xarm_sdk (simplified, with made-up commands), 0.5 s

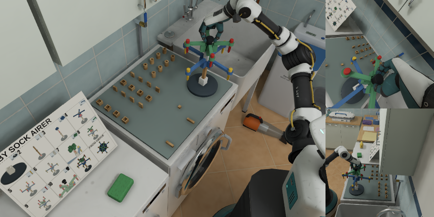R 385 -614 1163, 0 0 -100, 99 -12 0, 26, tips 15 26 124, 25 67 125, 6 67 126, -10 41 57, -22 41 52. Base. Camera 463 367 1901, 8 -61 -79, -99 -13 0
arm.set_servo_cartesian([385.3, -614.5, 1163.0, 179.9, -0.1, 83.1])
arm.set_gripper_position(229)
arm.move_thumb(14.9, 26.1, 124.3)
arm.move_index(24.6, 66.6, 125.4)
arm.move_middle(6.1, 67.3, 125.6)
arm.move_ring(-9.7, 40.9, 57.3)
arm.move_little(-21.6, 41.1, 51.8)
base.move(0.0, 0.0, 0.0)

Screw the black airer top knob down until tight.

arm.set_servo_cartesian([384.2, -614.1, 1163.2, 180.1, -0.2, 87.4])
arm.set_gripper_position(276)
arm.move_thumb(14.7, 22.5, 124.4)
arm.move_index(25.0, 70.0, 125.5)
arm.move_middle(6.1, 70.6, 125.7)
arm.move_ring(-9.2, 41.2, 57.0)
arm.move_little(-21.4, 41.2, 51.4)
